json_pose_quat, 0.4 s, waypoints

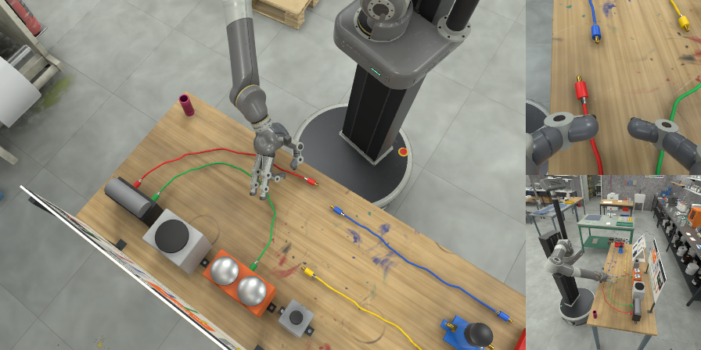R 483 77 65, 6 68 -73, 99 3 11, 29, tips 0 -27 158, 30 125 156, 0 25 160, -30 125 156. Base. Camera 824 460 1297, -21 -32 -92, -75 66 -7
{"arm": {"position": [0.483, 0.077, 0.065], "rotation": [0.225, -0.632, -0.682, -0.290], "gripper": 0.029, "thumb": [0.000, -0.027, 0.158], "index": [0.030, 0.125, 0.156], "middle": [0.000, 0.025, 0.160], "ring": [-0.030, 0.125, 0.156]}, "base": [0.000, 0.000, 0.000]}

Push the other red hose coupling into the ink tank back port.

{"arm": {"position": [0.448, 0.109, 0.061], "rotation": [0.242, -0.580, -0.729, -0.271], "index": [0.030, 0.126, 0.156], "ring": [-0.030, 0.125, 0.157]}, "base": [0.000, 0.000, 0.001]}
